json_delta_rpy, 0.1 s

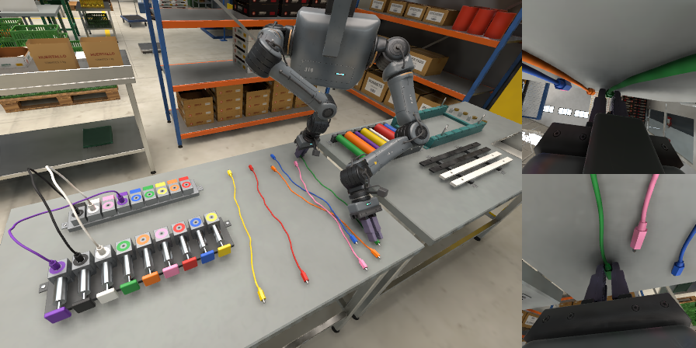R 260 -39 16, -28 -21 -94, 60 -80 0, 14. L 651 255 18, 66 49 -57, -59 80 0, 14. Base. Camera 1216 -49 678, -75 -13 -65, -23 97 7

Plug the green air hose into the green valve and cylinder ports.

{"right": {"position": {"x": 0.3, "y": -0.4, "z": 13.0}, "grip": 0.00}, "left": {"position": {"x": 0.3, "y": -0.3, "z": 14.3}, "grip": 0.00}}
